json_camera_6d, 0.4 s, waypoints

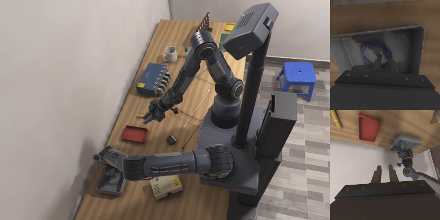R -104 52 1373, -68 54 49, 20 78 -59, 20. L -274 351 1466, 4 59 81, 37 -76 53, 18. Base. Camera 1372, -12 -58 -80
{"right": {"position": [-0.104, 0.052, 1.373], "rotation": [0.703, 0.310, 0.640, 0.197, 0.779, -0.595], "gripper": 0.020}, "left": {"position": [-0.274, 0.351, 1.466], "rotation": [-0.926, -0.279, 0.254, 0.375, -0.760, 0.531], "gripper": 0.018}, "base": [0.000, 0.000, 0.000]}

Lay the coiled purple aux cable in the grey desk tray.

{"right": {"position": [-0.104, 0.052, 1.373], "rotation": [0.703, 0.310, 0.640, 0.197, 0.780, -0.594], "gripper": 0.020}, "left": {"position": [-0.281, 0.314, 1.413], "rotation": [-0.927, -0.279, 0.252, 0.374, -0.760, 0.532], "gripper": 0.018}, "base": [0.000, 0.000, 0.000]}
